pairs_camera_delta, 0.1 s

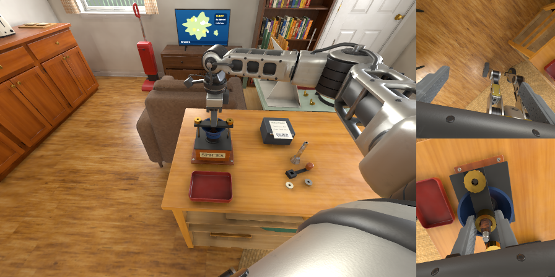R 21 -68 579, 0 69 72, 5 -72 69, 29. L -426 -5 177, 0 70 72, 89 -32 31, 110. Base. Head -27 46. Camera 550, 0 -70 -72

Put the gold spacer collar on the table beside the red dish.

R: position x=+0 y=-9 z=-9 grip=-6 | base forward=+0 left=+0 turn_left=+0.0
